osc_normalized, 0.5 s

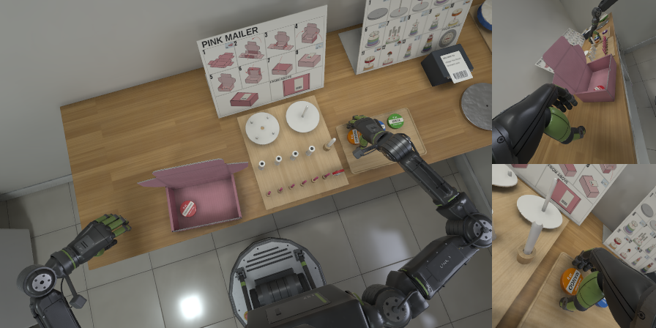R 529 -405 25, 1 0 -100, 100 -3 1, 72, tips 15 3 124, 21 90 125, 4 90 125, -12 91 121, -27 92 108. L 427 423 164, 13 -22 -97, -47 84 -26, 44, tips 15 -17 125, 21 -77 125, 4 -77 125, -12 -77 122, -28 -79 109. Base. Camera 324 67 1050, 22 -6 -97, -30 -95 0

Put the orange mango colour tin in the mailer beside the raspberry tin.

[0.000, 0.000, 0.000, 0.000, 0.000, 0.000, 0.09, 0.000, 0.092, 0.000, 0.000, -0.100, 0.000, 0.000, -0.100, 0.000, 0.000, -0.100, 0.000, 0.002, -0.091, 0.004, 0.000, 0.000, 0.000, 0.000, 0.000, 0.000, 0.07, 0.000, 0.000, 0.000, 0.000, 0.000, 0.000, 0.000, 0.000, 0.000, 0.000, 0.000, 0.000, 0.000, 0.000, 0.000, 0.000, 0.000, 0.000]
